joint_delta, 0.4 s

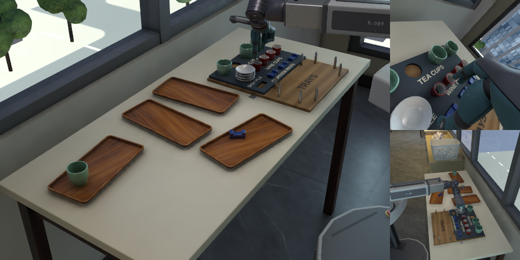R joints -35 86 101 -37 -84 88, 608 254 943, 0 -1 -100, 64 -77 1, 76, tips 15 2 122, 24 93 122, 7 93 123, -9 32 78, -18 32 70. Torso joints 680. Base. Camera -766 1338 1755, 72 -42 -56, -52 -86 -2

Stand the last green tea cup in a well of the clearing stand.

R405507541503501495501t500499500i500500500m500500500r500500499l500500500 B500500500
